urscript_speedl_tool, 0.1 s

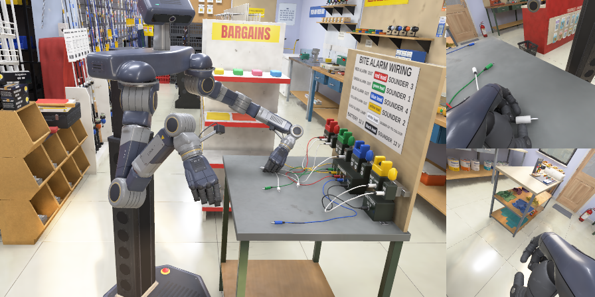R -3 478 899, 24 97 9, 35 0 -94, 8, tips 17 30 106, 18 63 108, 7 44 74, -10 40 66, -21 39 60. L 225 664 1596, -48 87 14, 28 0 96, 9, tips 17 -30 106, 18 -64 108, 6 -44 74, -10 -41 66, -21 -39 60. Base. Camera 661, 2 33 94, 100 -5 0

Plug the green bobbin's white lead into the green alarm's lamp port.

speedl(in_tool([0.000, 0.000, 0.000, 0.00, 0.00, 0.00]), a=5) # right
rq_move(233) # right
set_thumb([0.000, 0.000, 0.000]) # right
set_index([0.000, 0.000, 0.000]) # right
set_middle([0.000, 0.000, 0.000]) # right
set_ring([0.000, 0.000, 0.000]) # right
set_little([0.000, 0.000, 0.000]) # right
speedl(in_tool([0.000, 0.000, 0.000, 0.00, 0.00, 0.00]), a=5) # left
rq_move(247) # left
set_thumb([0.001, -0.025, 0.000]) # left
set_index([0.000, 0.023, 0.000]) # left
set_middle([0.000, 0.000, 0.000]) # left
set_ring([0.000, 0.000, 0.000]) # left
set_little([0.000, 0.000, 0.000]) # left
set_base([0.000, 0.000, 0.00])
